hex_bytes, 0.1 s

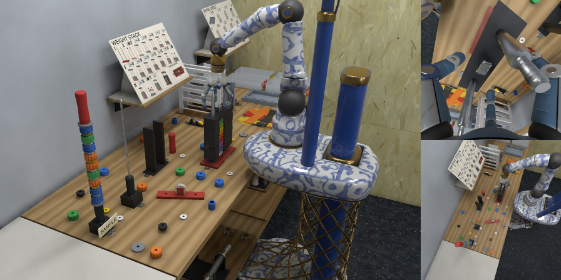R 25 684 1657, -3 100 1, -90 -3 43, 96, tips 0 -56 146, 49 28 147, -48 28 146. Base. Camera 955, 0 46 89, 100 0 0

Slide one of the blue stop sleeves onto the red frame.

80080080080080080056E8008158007EE7FD8088177F6800800800800
